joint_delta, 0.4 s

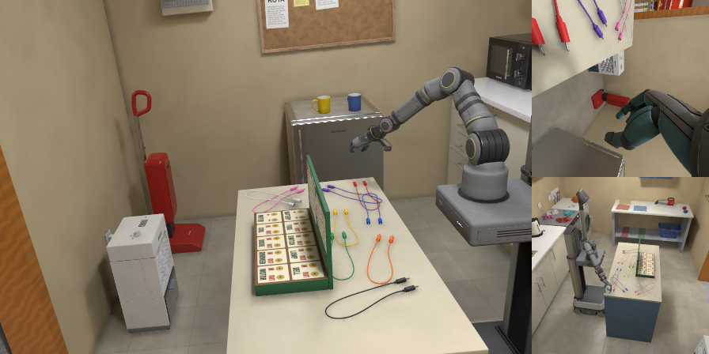R joints 89 45 33 95 -27 -6 -62, 357 -519 106, -2 -71 -71, 100 -2 0, 17, tips 12 19 104, 13 59 105, 5 37 63. Torso joints 542. Base. Camera 715 1320 756, 2 -93 -37, -100 1 -9

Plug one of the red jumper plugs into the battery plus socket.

R501501501499499501500501t500501500i500500500 B503592500
